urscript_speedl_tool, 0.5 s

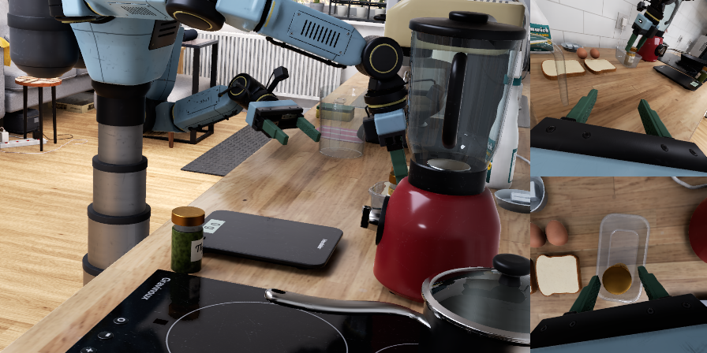R 257 374 1312, 30 95 -3, -13 1 -99, 67. L 96 391 1627, 54 26 -80, -83 -1 -56, 72. Camera 1368, 2 28 96, 100 -7 0

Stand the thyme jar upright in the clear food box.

speedl(in_tool([-0.004, 0.018, -0.048, -0.05, 0.04, 0.13]), a=5) # right
rq_move(88) # right
speedl(in_tool([0.000, 0.000, 0.000, 0.00, 0.00, 0.00]), a=5) # left
rq_move(87) # left
